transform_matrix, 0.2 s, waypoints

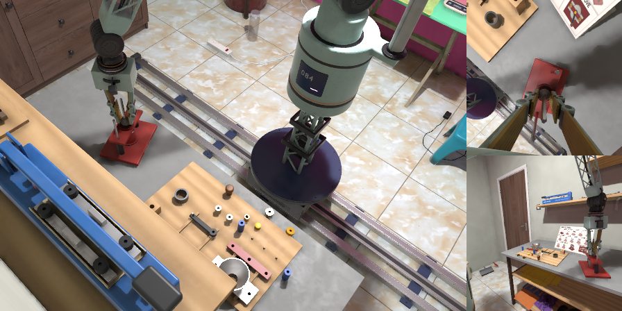R 738 -384 145, -1 0 -100, 60 -80 -1, 32. Camera 1284 482 1262, -49 -34 -80, -65 76 7
matrix: 0.798 0.603 -0.009 0.738 0.603 -0.798 0.003 -0.384 -0.006 -0.007 -1.000 0.145; gripper: 0.032

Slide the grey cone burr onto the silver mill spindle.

matrix: 0.800 0.600 0.000 0.738 0.600 -0.800 0.004 -0.384 0.002 -0.003 -1.000 0.132; gripper: 0.048
